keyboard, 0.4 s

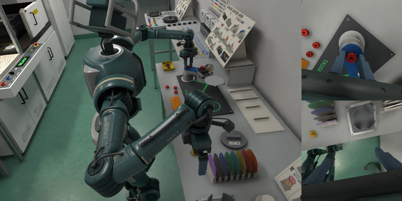R 97 574 459, 0 100 0, 10 0 -99, 110. L 191 731 1337, 0 100 -1, 88 1 48, 31. Base. Camera 837, -5 60 80, 100 9 0

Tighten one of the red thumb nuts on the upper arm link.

L> q47
